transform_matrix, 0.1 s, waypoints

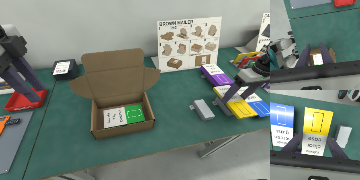R 430 -508 76, 1 0 -100, -5 100 0, 86. L 421 246 248, -1 0 -100, 100 7 -1, 35. Base. Camera 149 -11 518, 66 -9 -74, -13 -99 0
right matrix: -0.999 -0.053 0.007 0.430 -0.053 0.999 -0.002 -0.508 -0.007 -0.002 -1.000 0.076; gripper: 0.086
left matrix: -0.068 0.998 -0.008 0.421 0.998 0.068 -0.001 0.246 -0.001 -0.008 -1.000 0.248; gripper: 0.035
base: 0.000 0.000 0.000

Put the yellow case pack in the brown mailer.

right matrix: -0.943 -0.331 0.001 0.429 -0.331 0.943 0.001 -0.440 -0.001 0.000 -1.000 0.117; gripper: 0.076
left matrix: -0.062 0.998 0.002 0.421 0.998 0.062 0.000 0.247 0.000 0.002 -1.000 0.248
